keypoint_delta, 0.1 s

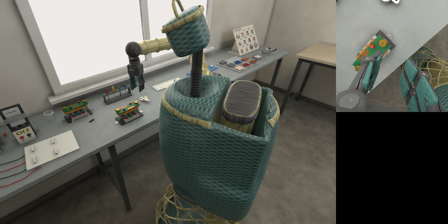R -207 558 1072, -2 100 0, 93 2 -38, 45. Base. Camera 1637, -2 58 82, 100 3 0

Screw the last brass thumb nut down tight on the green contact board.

R502493495504502501504499501 B500500500
